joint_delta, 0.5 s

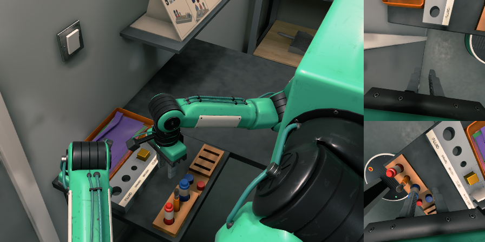R joints 18 12 -46 107 22 -110 -16, 437 -47 130, 0 0 -100, 92 -39 0, 35. L joints 28 34 -47 111 33 -93 -40, 535 178 175, 26 -1 -96, -96 1 -26, 20. Torso joints 845. Base. Camera 102 526 947, 33 -64 -69, -88 -47 2

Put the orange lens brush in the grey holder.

R508518423537525505391500 B500500500
